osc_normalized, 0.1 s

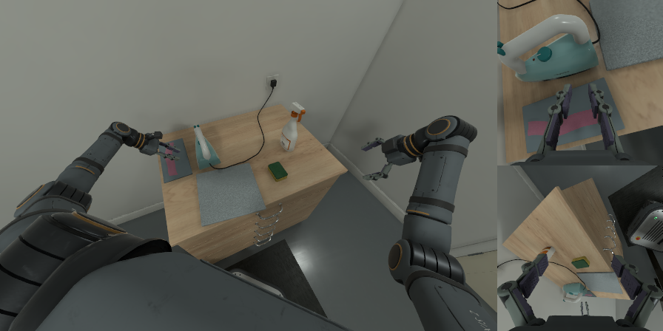R 634 -229 219, 20 36 -91, -95 -15 -27, 106. L 491 540 111, 44 -45 -77, -86 -46 -22, 30. Camera 125 29 693, 58 22 -79, 36 -93 0

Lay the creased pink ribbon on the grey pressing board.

[0.000, 0.000, 0.000, 0.000, 0.000, 0.000, -1.00, -0.088, 0.058, -0.064, -0.065, 0.039, 0.090, 0.43]
